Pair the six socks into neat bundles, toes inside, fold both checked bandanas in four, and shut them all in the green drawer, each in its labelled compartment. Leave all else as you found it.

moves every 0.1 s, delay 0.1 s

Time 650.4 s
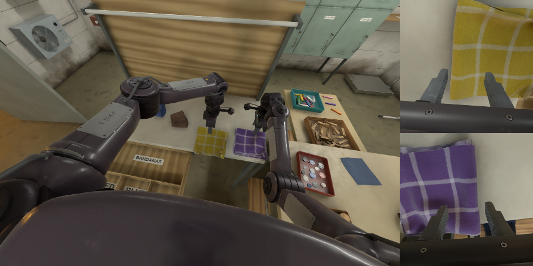C556 R570655362500600501522499598055e557607272 L510655364500600500480500402055e455562319 E512556

R499500502500500500500 L503500503
R499499500 L500499499
hold
L498499498
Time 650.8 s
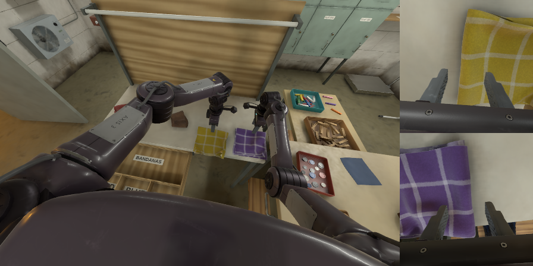C556 R570657365500600500522500598055e558605275 L513656366500600500480500402055e463563317 E512556

hold
R499501498499500500500 L498501497499501500500
R498504497498499501500 L498504496498501500500
R497507496497499501500 L497508494497501501500
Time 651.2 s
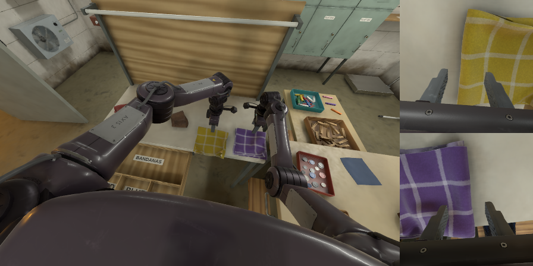C556 R570657365500600499522501598055e558605275 L513657366500600499479499402055e463563317 E512556

R496510495497499501500 L497511494497501501500
R497511495497499500500 L497512494497501501500e526508486
R497512496497499500500 L497511494e523511485
R498510497 L498509495499500500500e517511487
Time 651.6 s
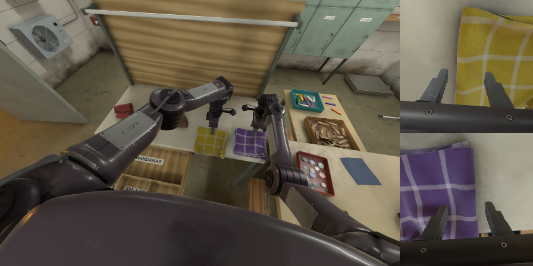C556 R569661363499600495520505598055e558604276 L512662365499600494478494403055e471566313 E512556

R499508498 L497508494499500500500
R499506498 L497504496
R499503498 L497502496
L497501496e499500501
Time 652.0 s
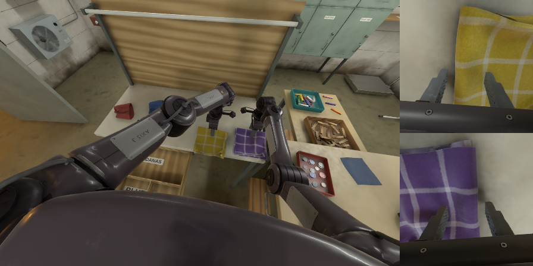C556 R569665363499600493520507598055e558603277 L512665365498600493478493403055e476569309 E512556

Le497499502
hold
L497498496
hold
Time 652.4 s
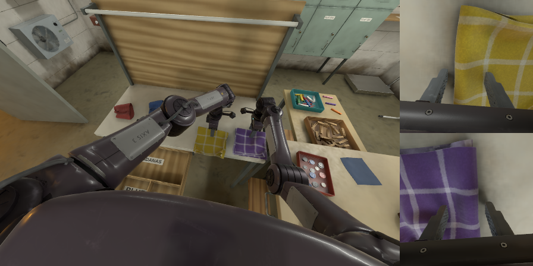C556 R569666363499600493520507598055e558603277 L512666365498600493478493403055e476569310 E512556

hold
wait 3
R498499498
hold
hold
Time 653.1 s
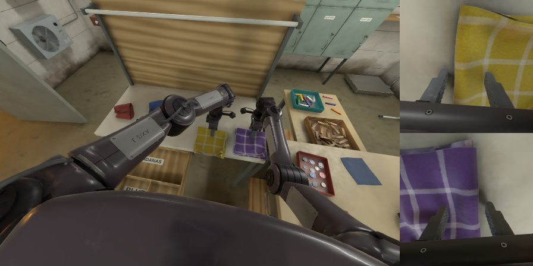C556 R569666363499600493520507598055e558603276 L512666364498600493478493403055e476568310 E512556

R499498499
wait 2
R499500498 L497499496
R499501498 L497500496
R499501498 L497502496
R499501499 L498502496
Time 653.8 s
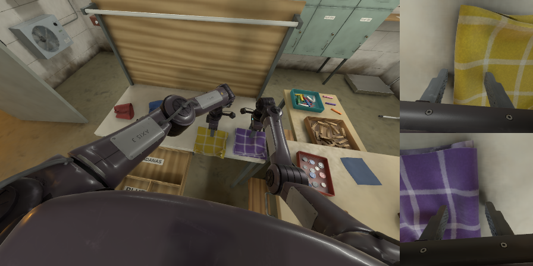C556 R569666363499600493520507598055e558603276 L512666364498600493478493403055e476569310 E512556

R499501499 L498502496
R499500499 L497502496
R499501498 L497502496
L497503496
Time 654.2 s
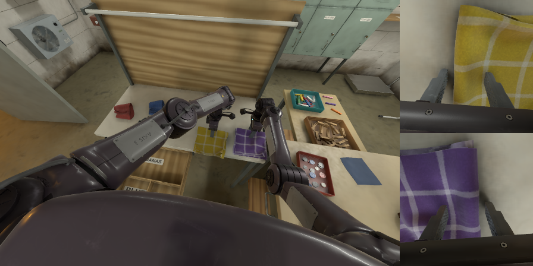C556 R569667363499600493520507598055e558603277 L512668364498600493478493403055e477570309 E512556

R500501499 L497502496
R500502500
hold
R499500499
